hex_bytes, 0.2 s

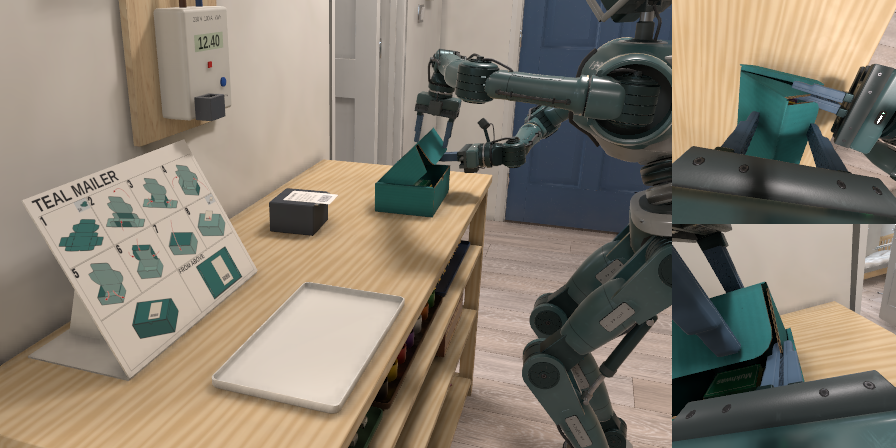R 277 455 1808, -93 13 35, 35 3 93, 2. L 255 399 1772, -14 99 5, 93 14 -33, 67. Base. Camera 556, 0 34 94, 100 0 0

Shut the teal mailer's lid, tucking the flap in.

800800800800800800FF87F87D48118BD8027F19DF800800800
